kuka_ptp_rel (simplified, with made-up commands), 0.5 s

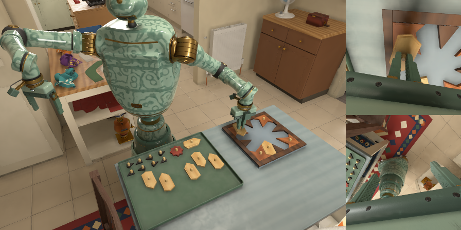R joints 125 51 -111 110 -105 104 -158, 424 -249 1120, 0 0 -100, 0 -100 0, 110. L joints -44 23 59 124 97 -126 49, 87 532 876, 0 -1 -100, -51 86 -1, 11. Torso joints 357. Base. Camera 998 463 1670, -74 -23 -63, -26 96 -5

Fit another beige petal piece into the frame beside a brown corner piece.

L: PTP_REL {A1 1.02, A2 -1.82, A3 12.60, A4 -16.18, A5 -0.32, A6 0.84, A7 -27.33}
L: GRIP(0.0)
